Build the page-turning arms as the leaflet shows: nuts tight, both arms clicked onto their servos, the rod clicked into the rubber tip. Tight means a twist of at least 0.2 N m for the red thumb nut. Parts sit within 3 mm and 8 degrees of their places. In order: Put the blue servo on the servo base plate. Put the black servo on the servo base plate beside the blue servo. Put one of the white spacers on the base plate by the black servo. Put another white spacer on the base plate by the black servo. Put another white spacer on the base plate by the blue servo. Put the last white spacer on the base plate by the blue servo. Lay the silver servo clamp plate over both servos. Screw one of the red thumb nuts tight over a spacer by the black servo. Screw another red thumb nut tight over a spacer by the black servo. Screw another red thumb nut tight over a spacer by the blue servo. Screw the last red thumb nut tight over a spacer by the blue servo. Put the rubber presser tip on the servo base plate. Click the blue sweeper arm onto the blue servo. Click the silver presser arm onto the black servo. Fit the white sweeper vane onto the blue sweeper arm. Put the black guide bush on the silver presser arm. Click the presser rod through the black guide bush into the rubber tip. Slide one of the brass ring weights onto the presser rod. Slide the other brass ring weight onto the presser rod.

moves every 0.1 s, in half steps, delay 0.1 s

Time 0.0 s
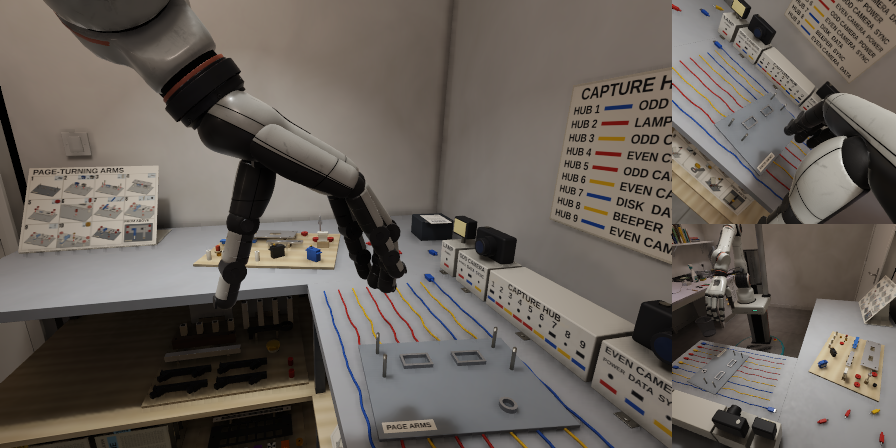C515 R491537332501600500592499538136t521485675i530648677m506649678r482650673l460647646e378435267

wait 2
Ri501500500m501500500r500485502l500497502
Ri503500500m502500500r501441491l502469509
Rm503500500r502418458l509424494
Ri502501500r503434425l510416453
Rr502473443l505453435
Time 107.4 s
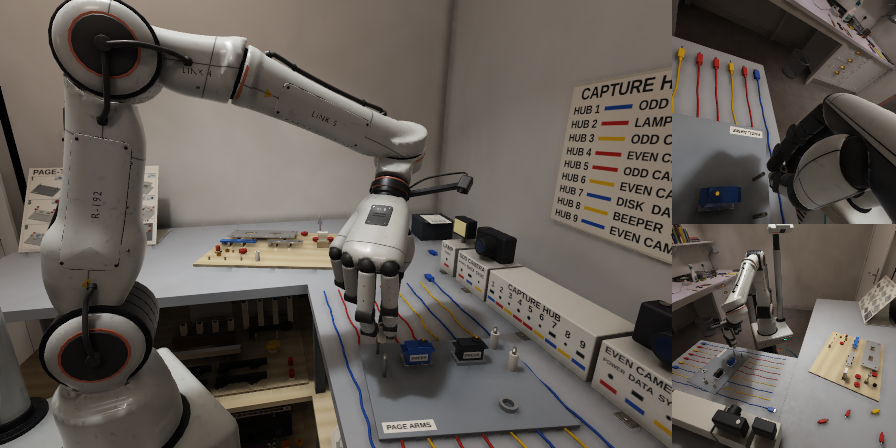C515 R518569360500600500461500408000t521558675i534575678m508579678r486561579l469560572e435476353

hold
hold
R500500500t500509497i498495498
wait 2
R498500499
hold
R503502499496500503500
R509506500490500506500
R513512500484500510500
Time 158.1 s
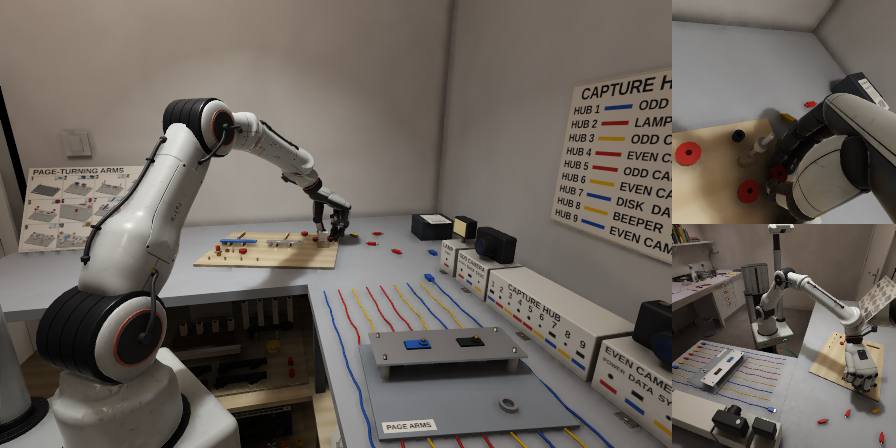C515 R492586522500600500580500561016t522547676i534584678m509585678r486557589l470557580e438496402

Rt500509498m500496498r500501496l500501497
R501494498r500501496l500501497
R502472496r499501496l500501497
R502446492r499501497l500501497
R507426481t501510497i499494498m500495498r499502498
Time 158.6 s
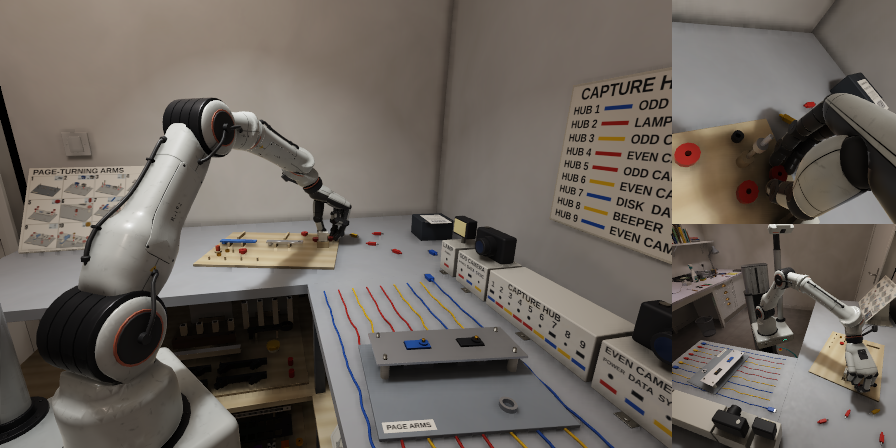C515 R492584522500600499580501560016t521547676i533584678m509584678r486558582l469558575e438496401

R515426467500502500500r500502498
R525436447500504500500t501511497
R532450429r500502499
R539468415499504502500
R544484406499506502500
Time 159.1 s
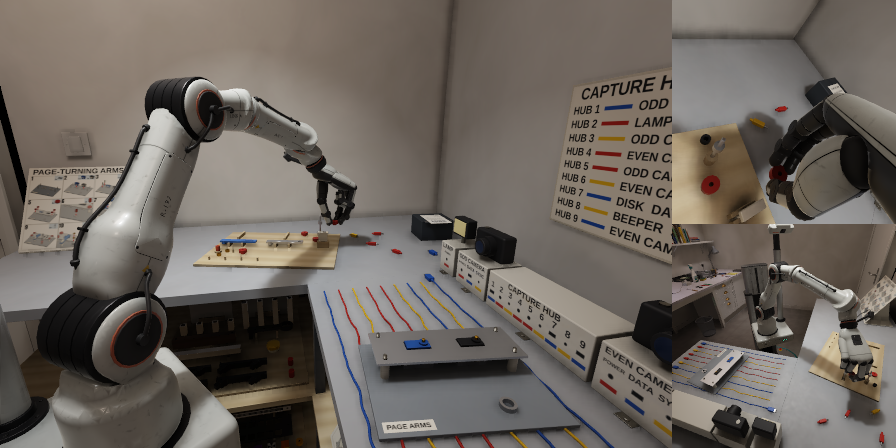C515 R497566511500600500581500559016t521547676i534584678m509584678r486561580l469559573e437488391

R545494399498506499500
R546496398498504499500
R546498398497504501500
R548500399497506501500
R547498400498506499500
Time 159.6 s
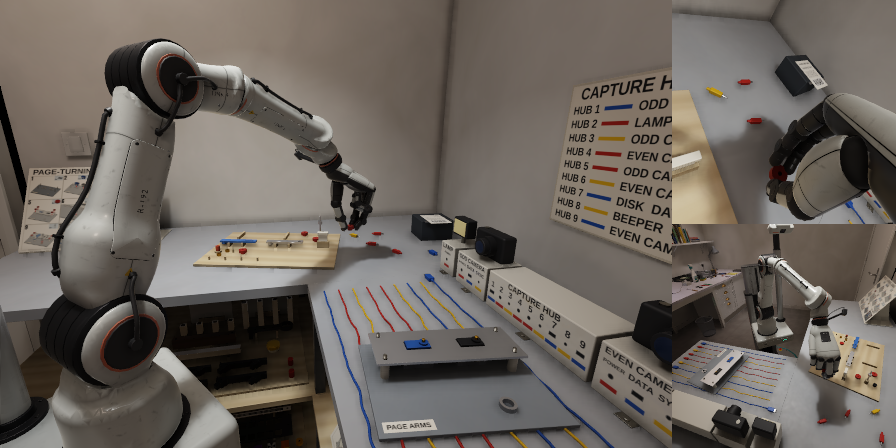C515 R510564484500600500583500555016t521547676i534584678m509584678r486561580l469559573e435480373

R545498399498506499500
R545498399
R545498399497504501500
R544498401497506501500
R547498400498506499500
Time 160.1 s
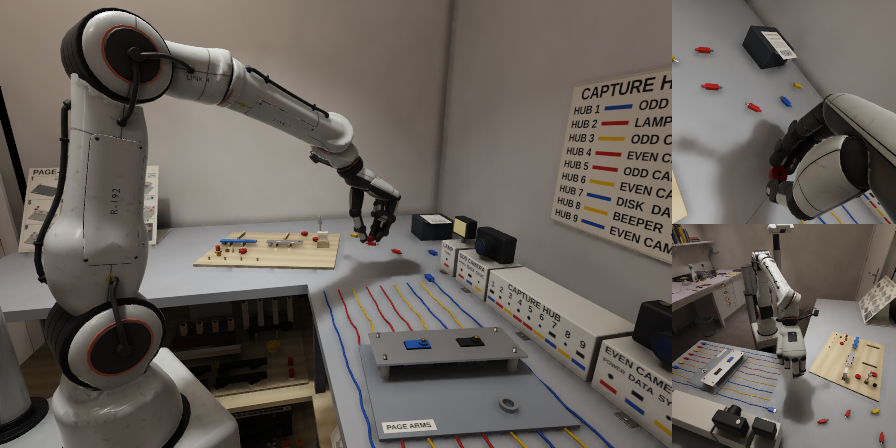C515 R523564457500600500586500552016t521547676i534584678m509584678r486561580l469559573e431476359

R547498400498506499500
R545498399498506499500
R545498399498506499500
R546498402498506499500
R547500400
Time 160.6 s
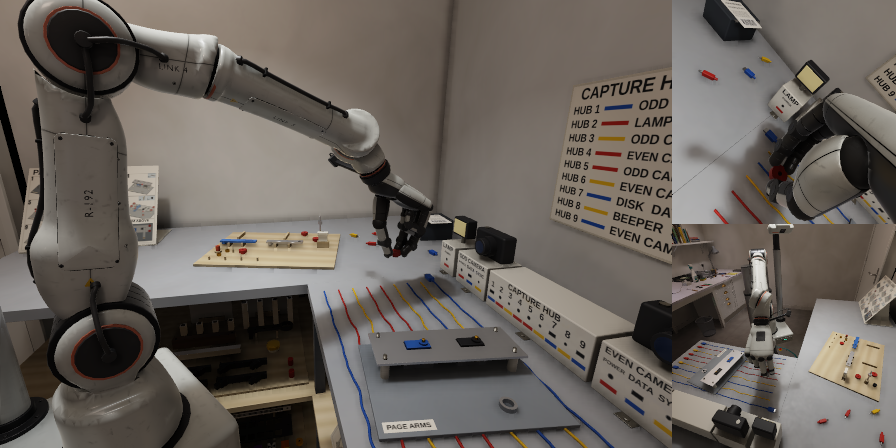C515 R536564430500600500588500547016t521547676i534584678m509584678r486561580l469559573e427475352

R547500400498504499500
R546498402498506499500
R544498401498506499500
R546498402497506501500
R546498402497506501500
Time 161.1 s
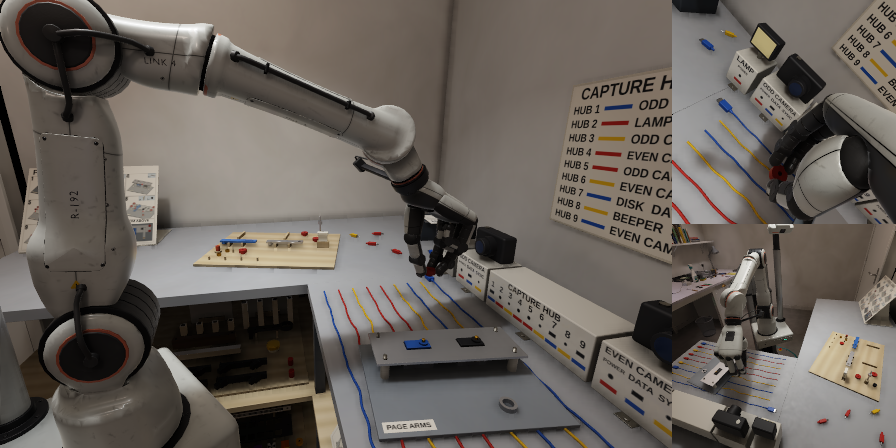C515 R549564403500600500590500543016t521547676i534584678m509584678r486561580l469559573e427475349

R546500402498506499500
R544500401498506499500
R544500406
R542504409498504499500
R538510416498506499500
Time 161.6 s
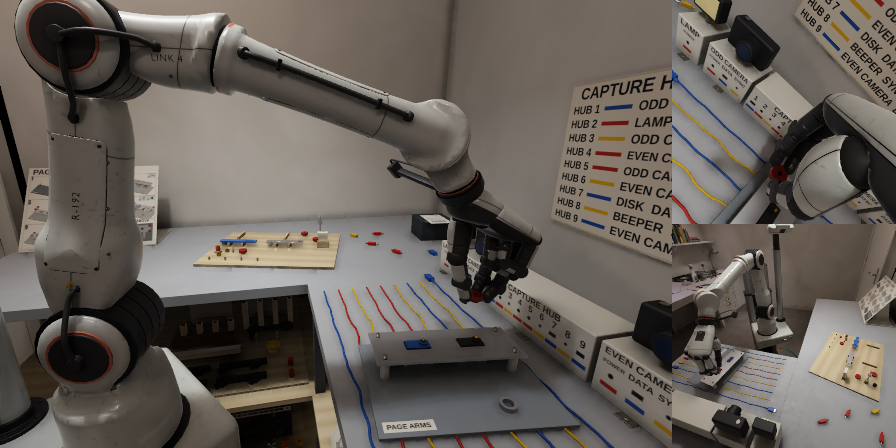C515 R562564376499600500592501539016t521547676i534584678m509584678r486561580l469559573e433476348

R533516427
R525528447498504499500
R516534465
R506526483
R500508496
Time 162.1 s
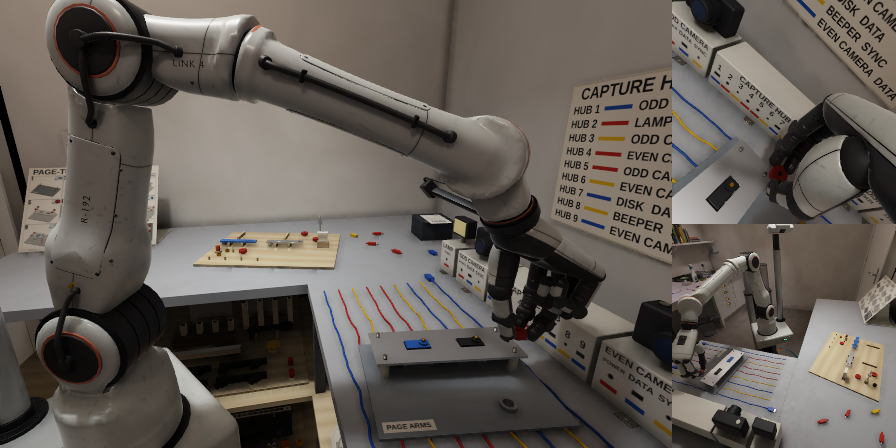C515 R570572358499600499593501536016t521547676i534584678m509584678r486561580l469559573e442478346

hold
hold
hold
hold
hold
R498500504
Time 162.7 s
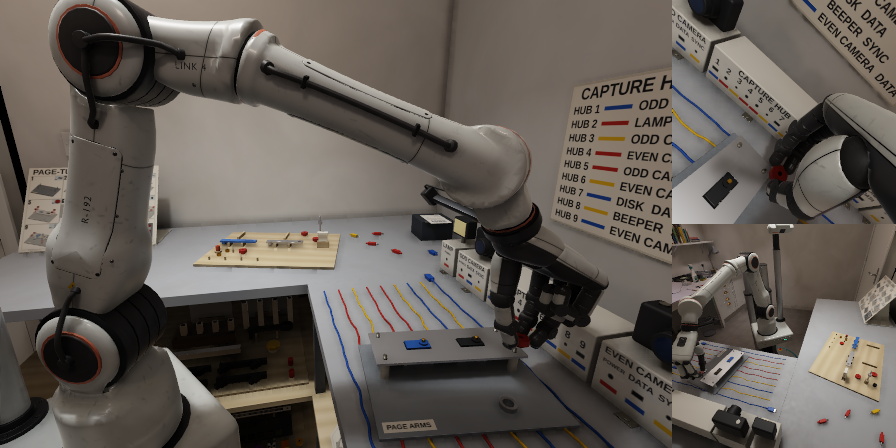C515 R570572358499600499594501535016t521547676i534584678m509584678r486561580l469559573e442478346

hold
hold
hold
R497504505
R499508511503500499500
R499512515504500500500
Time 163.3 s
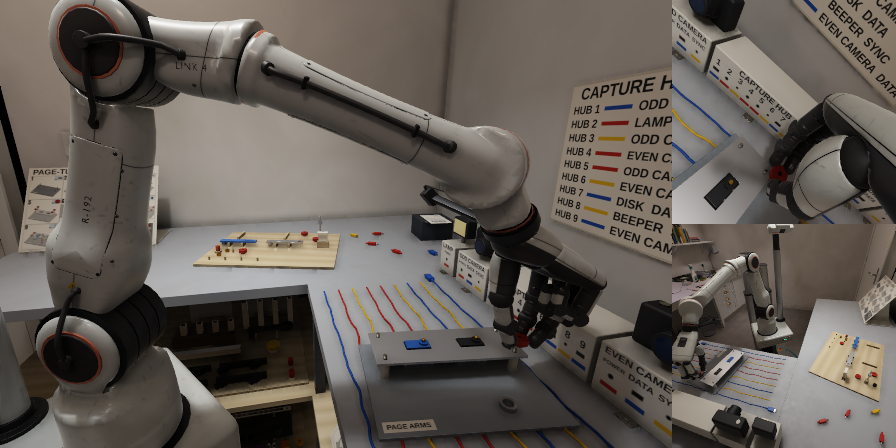C515 R570572358499600499594501535016t521547676i534584678m509584678r486561580l469559573e442478346

R500512513504500500500
R503508508
R504504502
R503504499
R501504498
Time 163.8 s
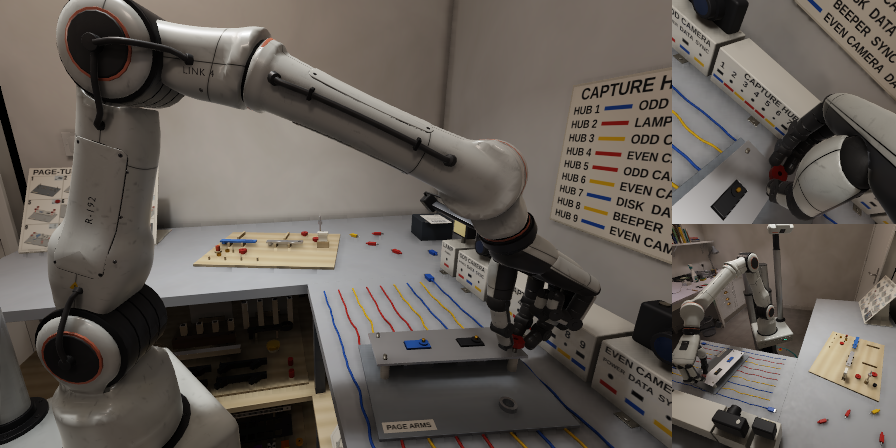C515 R571575361499600501594500535016t521547676i534584678m509584678r486561580l469559573e444478346

R498506499
R497508501
R497506501
hold
hold
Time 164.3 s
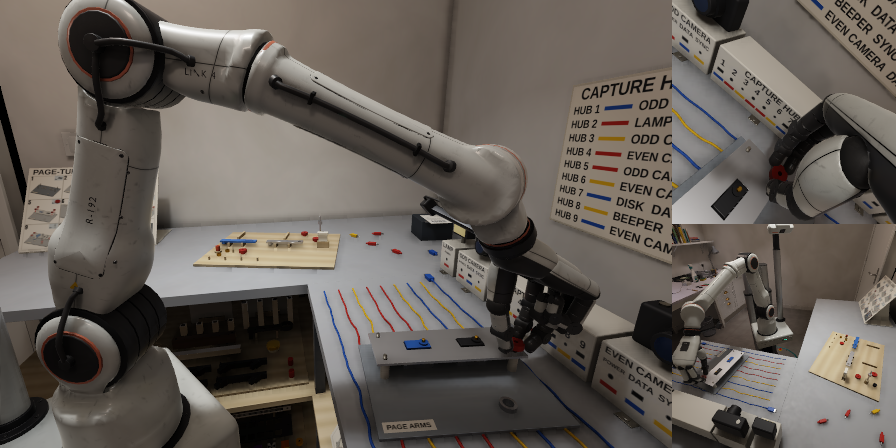C515 R571577361500600501594500535015t522547676i534583678m509584677r486561580l469559573e444478346

R498504499500516500500
R498504499500532500500
R498504499500536500500
R497504501500534500500
R498504499499522502500
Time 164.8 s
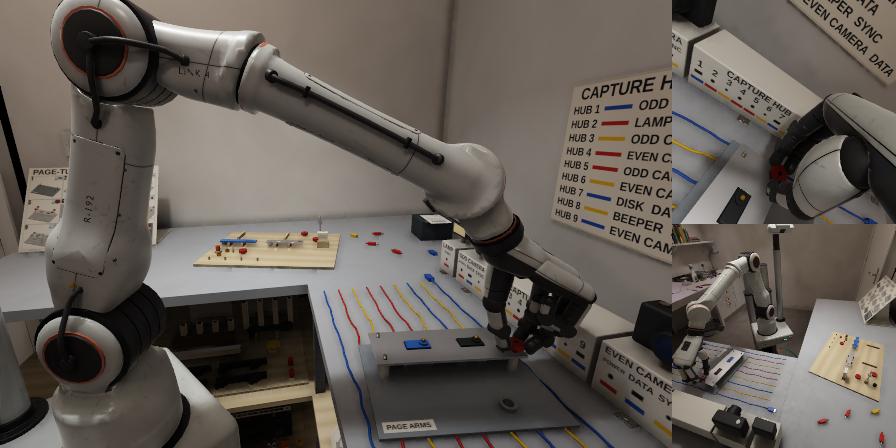C515 R571577361500600503599500514015t522547676i534583678m509584677r486561580l469559573e442478347

hold
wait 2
Rt501506498i500497499m500498499
Rt500499500i500499500m500499500
Ri500501500m500501500
Rt500499500i499502500m500502500
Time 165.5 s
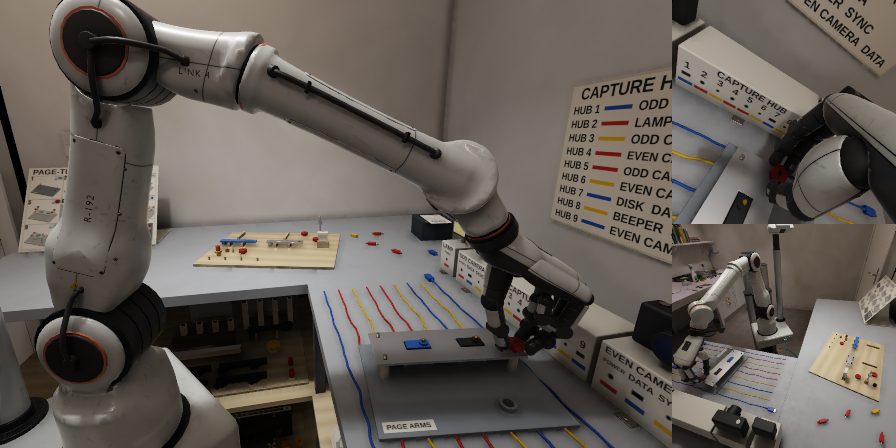C515 R571577361500600502600500508017t522546676i534584678m509584677r486561580l469559573e441477348

Rt500498500i500503500m500503500
Rt500497500i500503500m500503500
Rt500498500
Rt500501500
R498496508t500501500i500502500m500501500r500497504l501497504
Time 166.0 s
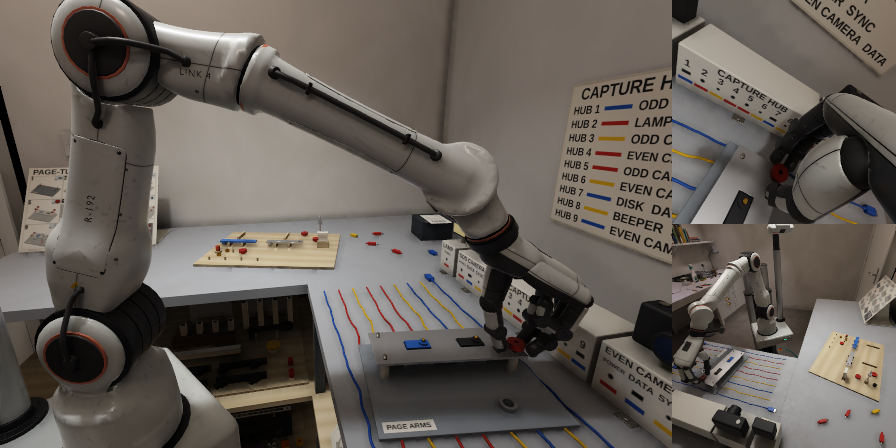C515 R571577361499600502600500508024t521543676i534588678m509588677r486561580l469559573e441477348

R499496524m500502500r500498504l501496505
R493498532t500499501r500497509l501498507
R478500529
R478498504r500499506l500501504
R489498469m500497500l500500502
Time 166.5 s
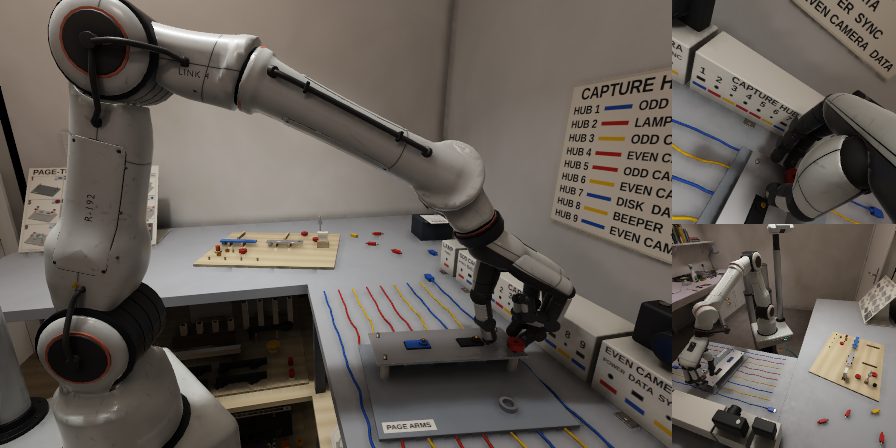C515 R568577367500600502600500508028t521543677i534590678m509594678r486557589l470556581e440477349

R498500443500500500500t500500499m499494499l500500502
R500502430m498490498
R512502450m499491497
R535502484i498492498m500499499
R535500520i498494498m501502500
